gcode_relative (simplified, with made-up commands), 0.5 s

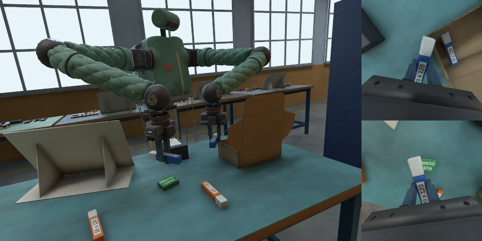R 770 -441 935, 0 0 -100, -41 91 0, 25. L 719 -156 912, 0 0 -100, 80 60 0, 25. Base. Camera 1353 -713 1203, -83 51 -22, 54 84 -10

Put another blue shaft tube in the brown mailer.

T1 G91 G1 X-87.6 Y73.3 Z9.9 A0.0 B-0.2 C-19.9 S0.1
T2 G91 G1 X37.1 Y95.4 Z1.3 A-0.1 B0.0 C19.0 S0.0
